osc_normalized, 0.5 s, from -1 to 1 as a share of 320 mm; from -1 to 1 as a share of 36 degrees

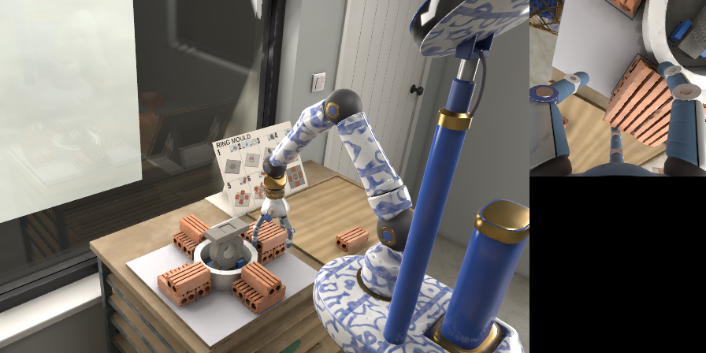R 461 8 101, -15 1 -99, 99 0 -15, 116, tips 0 -54 147, 64 32 149, -65 33 149. Base. Camera -384 961 984, 62 -64 -46, -69 -72 7

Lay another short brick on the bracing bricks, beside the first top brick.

[-0.002, -0.001, -0.003, 0.000, 0.000, 0.000, -1.00, 0.000, 0.000, 0.000, 0.122, 0.054, -0.037, -0.114, 0.052, -0.033, 0.000, 0.000, 0.000]
